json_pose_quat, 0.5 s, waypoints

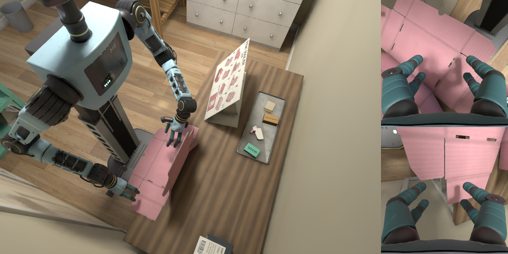R 265 -323 43, 38 0 -92, 92 1 38, 63, tips 18 -40 132, 19 40 131, -19 40 131, -19 -40 131. L 325 -1 78, -22 -46 -86, -54 79 -28, 75, tips 18 46 131, 19 -46 131, -19 -46 131, -19 46 131. Base. Camera 609 -398 1113, -19 43 -89, 91 41 0
{"right": {"position": [0.265, -0.323, 0.043], "rotation": [0.137, 0.689, 0.698, 0.137], "gripper": 0.063, "thumb": [0.018, -0.040, 0.132], "index": [0.019, 0.040, 0.131], "middle": [-0.019, 0.040, 0.131], "ring": [-0.019, -0.040, 0.131]}, "left": {"position": [0.325, -0.001, 0.078], "rotation": [0.174, 0.253, -0.930, 0.200], "gripper": 0.075, "thumb": [0.018, 0.046, 0.131], "index": [0.019, -0.046, 0.131], "middle": [-0.019, -0.046, 0.131], "ring": [-0.019, 0.046, 0.131]}, "base": [0.000, 0.000, 0.000]}

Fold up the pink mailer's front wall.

{"right": {"position": [0.227, -0.197, 0.015], "rotation": [0.192, 0.679, 0.683, 0.188], "gripper": 0.064, "thumb": [0.019, -0.040, 0.132]}, "left": {"position": [0.375, -0.071, 0.032], "rotation": [0.003, 0.001, -1.000, 0.000]}}
